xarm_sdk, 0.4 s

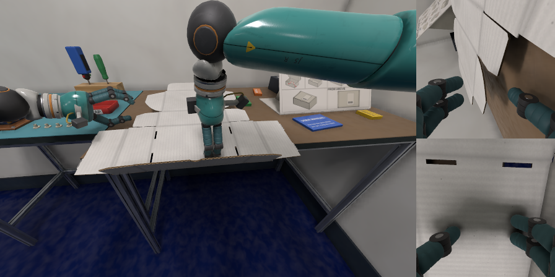R 498 -40 822, 23 0 -97, -97 -10 -23, 59, tips 0 -39 145, 12 37 146, -12 37 146. L 640 207 864, 51 -80 -30, 9 40 -91, 52, tips 0 35 145, 12 -34 147, -12 -34 147. Base. Head -6 35. Camera 195 -9 1042, 82 -8 -57, -10 -99 0
right.set_servo_cartesian([498.2, -40.2, 822.3, -166.8, -1.2, -84.3])
right.set_gripper_position(397)
right.move_thumb(0.0, -38.9, 145.3)
right.move_index(11.5, 37.4, 146.2)
right.move_middle(-11.5, 36.8, 146.3)
left.set_servo_cartesian([640.2, 206.7, 863.7, -108.1, 16.3, -152.7])
left.set_gripper_position(351)
left.move_thumb(0.0, 35.2, 145.3)
left.move_index(11.5, -34.3, 146.6)
left.move_middle(-11.5, -33.8, 146.8)
base.move(0.0, 0.0, 0.0)
head.move(-5.9, 35.0)

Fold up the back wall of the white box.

right.set_servo_cartesian([498.5, -40.2, 815.7, -166.6, -1.2, -84.3])
right.set_gripper_position(408)
right.move_thumb(0.0, -38.1, 146.2)
right.move_index(11.5, 38.2, 147.1)
right.move_middle(-11.5, 40.7, 147.2)
left.set_servo_cartesian([640.5, 205.3, 856.0, -108.1, 16.3, -152.7])
left.set_gripper_position(356)
left.move_thumb(0.0, 36.0, 145.4)
left.move_index(11.5, -34.6, 146.7)
left.move_middle(-11.5, -34.1, 146.9)
base.move(0.1, -0.1, 0.0)
